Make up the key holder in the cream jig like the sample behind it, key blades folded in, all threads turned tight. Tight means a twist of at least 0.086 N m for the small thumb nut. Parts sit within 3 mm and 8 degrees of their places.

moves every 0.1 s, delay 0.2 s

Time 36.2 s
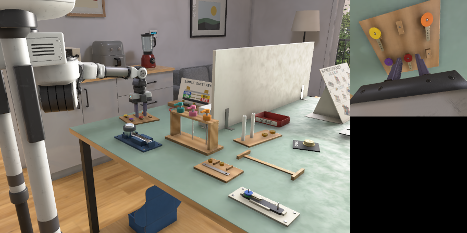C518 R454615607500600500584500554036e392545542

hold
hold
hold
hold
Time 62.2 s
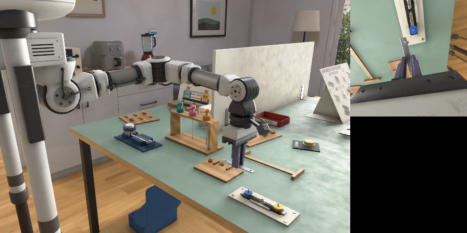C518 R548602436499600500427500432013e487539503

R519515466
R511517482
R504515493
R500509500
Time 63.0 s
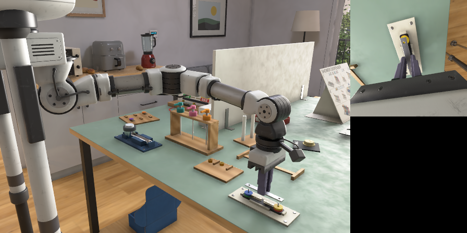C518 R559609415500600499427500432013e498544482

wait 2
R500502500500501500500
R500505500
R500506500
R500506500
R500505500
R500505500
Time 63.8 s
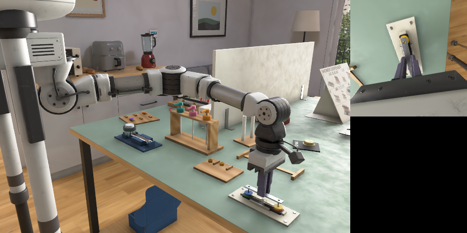C518 R559611415500600499426500433013e498545482

R500505500
R500505500
R500504500
hold
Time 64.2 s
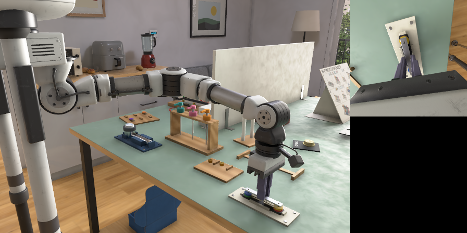C518 R559613415500600500426500433013e498546482

R500500500
hold
R500500500500500500515
R500500500
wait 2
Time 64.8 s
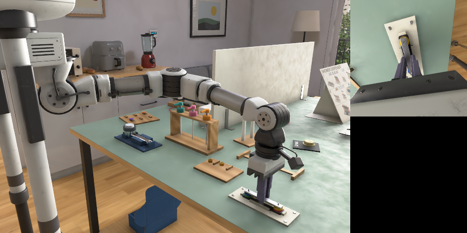C518 R559614415500600500426500433013e498547482

hold
hold
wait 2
R500490500
R499479502
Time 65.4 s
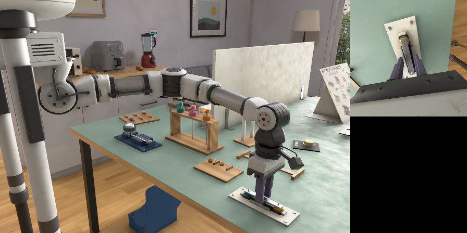C518 R559614415500600500426500433028e498547482

R496467510501497500500
R491460521500493500500
R485461535500490500500e484481534
R480467546500489500500
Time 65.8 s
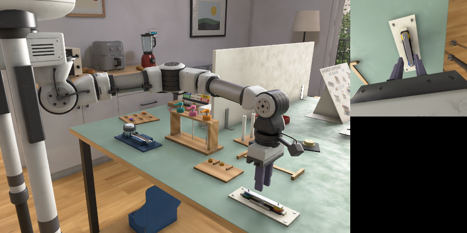C518 R558604417500600500428500430028e497542483

R476476553500489501500
R474482556500489501500
R473488558500489501500
R474492558500489500500
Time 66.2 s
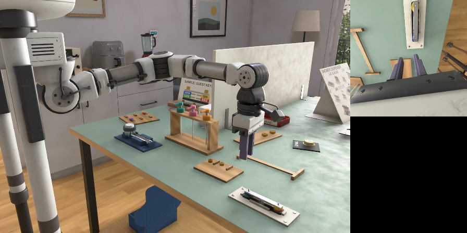C518 R549591437500600500440500420028e488535501

R474499558500489500500
R474508556500489501500
R477522551500490501500
R481534542500490501500
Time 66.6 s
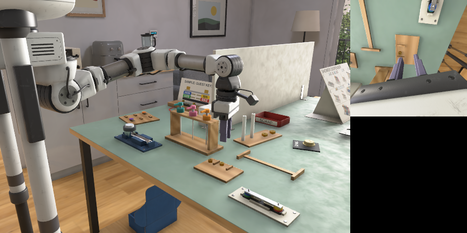C518 R538589462501600500454500411028e471532520

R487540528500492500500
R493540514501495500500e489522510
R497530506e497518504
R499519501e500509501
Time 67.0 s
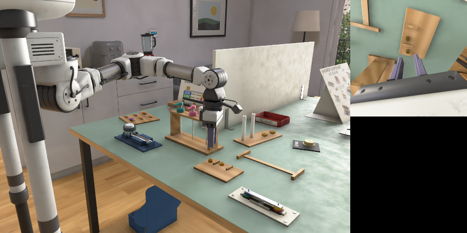C518 R531603478500600499466500406028e458537531

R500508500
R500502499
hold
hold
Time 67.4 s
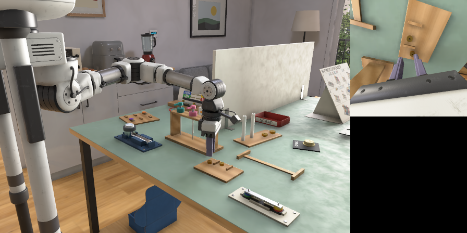C518 R531610479500600500467500406028e457542531

hold
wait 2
R498500493
R494499485
R491498476
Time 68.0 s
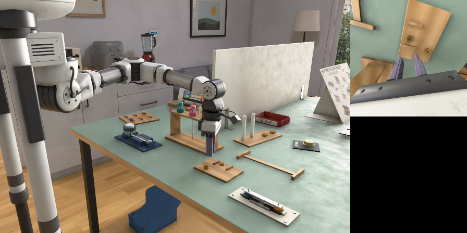C518 R531610478500600500467500406028e458542531

R490498472
R491498476
R494499484
R497499493
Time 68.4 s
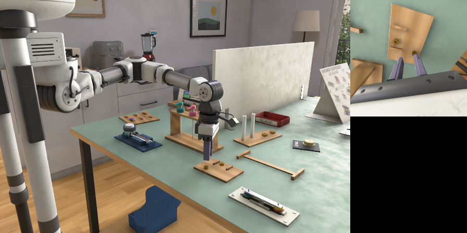C518 R527610468500600500467500406028e460541530

hold
R500500500
hold
hold
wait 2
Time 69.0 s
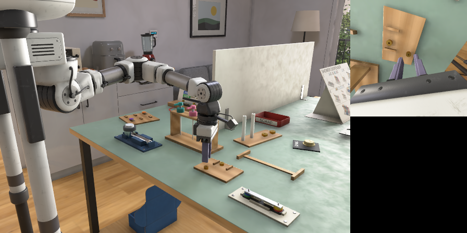C518 R526610465500600500467500406028e461541529

R500505500
R500510500
R500515500
R500517500
R500514499
R500509499500500500472
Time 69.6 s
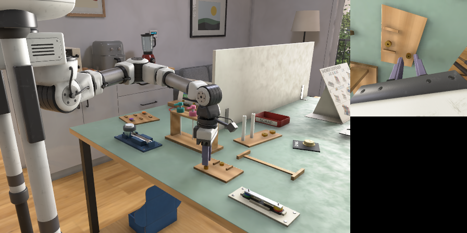C518 R526613465500600500467500406028e462543529

R500504500
hold
hold
hold
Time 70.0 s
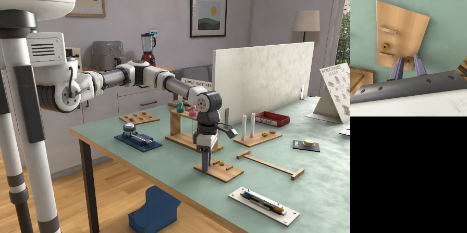C518 R526618465500600500467500406028e462545529

hold
hold
hold
R500489500
R501479498500497500500
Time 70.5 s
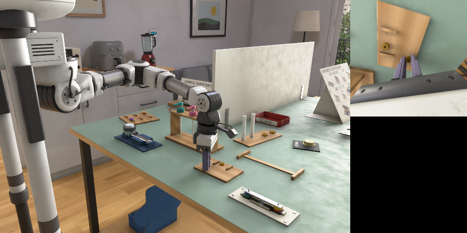C518 R526618465500600500467500406014e462545529

R506474490500485500500
R512475481500471500500
R518481473500459500500
R521487468501452500500
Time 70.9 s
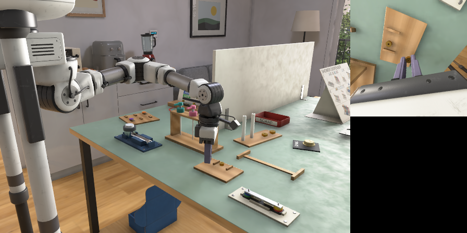C518 R527609463500600500481500402014e463541528

R522492465501450500500e530495473
R522494464501449500500
R522496464500449500500
R522498465501449499500
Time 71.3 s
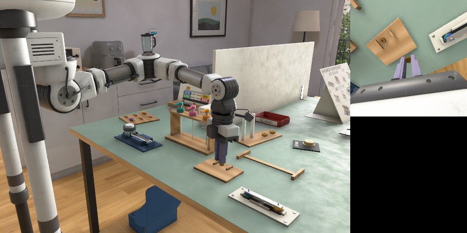C518 R536604449500600500548500412014e474537518

R522500465501449499500
R522502465500449500500
R521507467500451500500
R517512472501456500500
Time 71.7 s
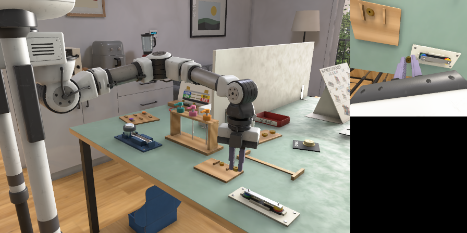C518 R545603433500600500595500468014e486535504

R510515483501470499500
R504514493500485499500
R501509499499494500500
hold
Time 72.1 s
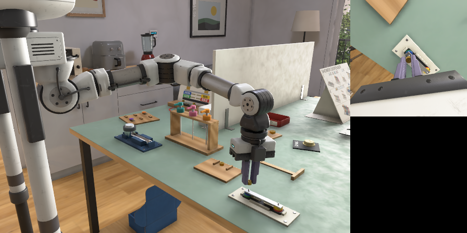C518 R551608423500600501598500521014e493537492

hold
hold
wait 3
R499501500501495500500
R499503500501491500500
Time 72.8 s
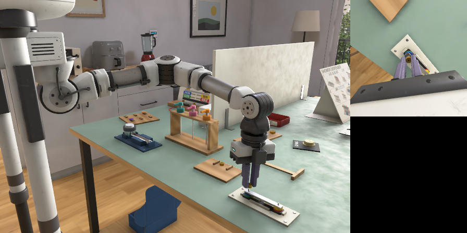C518 R551609423500600500597500524014e493538492

R500503500500491500500
R500502500500494500500
R500503501500497500500
R500505500
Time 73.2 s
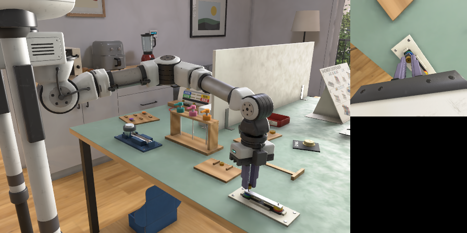C518 R551610423500600500594500533014e493538492

R500506500
R500505500
R500503500
R500502500
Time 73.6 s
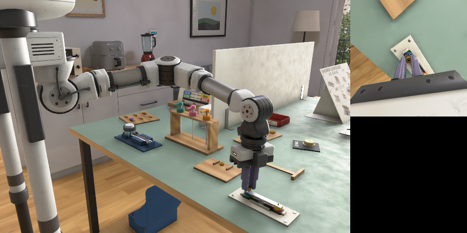C518 R551612423500600500593500536014e493539492

hold
hold
R500502500499524500500
R500502500499549500500
R500502500499561500500
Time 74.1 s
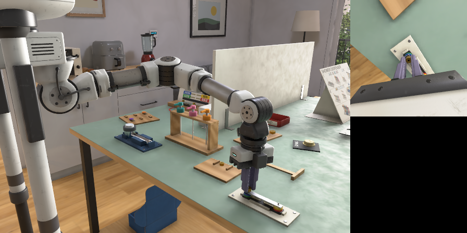C518 R551612423500600500594500533014e493539492

R500501500499562500500
R500501500499562501500
R500501500500562501500
R500501500500561500500
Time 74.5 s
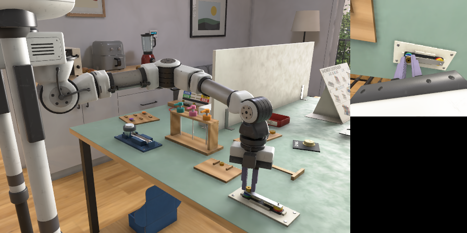C518 R551612423501600500586499449014e493541492

R500501500499561500500
R500501500499561501500
R500501500499561501500
R500500500500562500500
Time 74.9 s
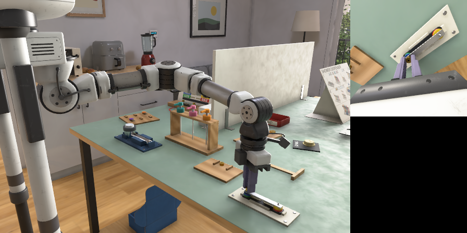C518 R551612423500600500514500401014e493542493

R500500500499562500500e500507501
R500500500499561500500
R500500500499561501500
R500500500500561500500
